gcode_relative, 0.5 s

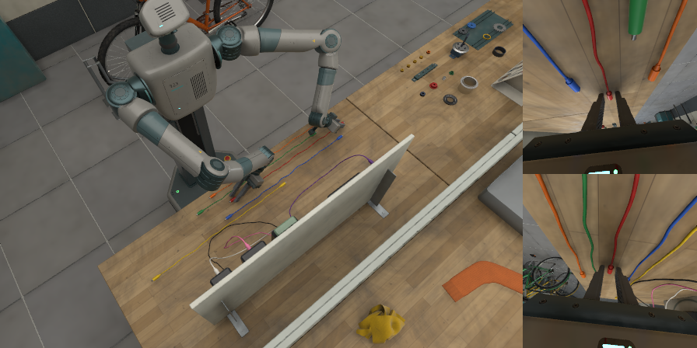R 437 -48 839, 0 -71 -70, 100 0 0, 26. L 439 632 839, 1 71 -71, -100 2 0, 26. Base. Camera 1095 -351 2341, -39 28 -88, 62 79 -3

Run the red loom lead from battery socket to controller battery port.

T1 G91 G1 X-0.9 Y0.1 Z-1.4 A0.0 B0.0 C0.0 S0.0
T2 G91 G1 X0.8 Y1.1 Z-0.4 A0.0 B0.1 C0.1 S0.0
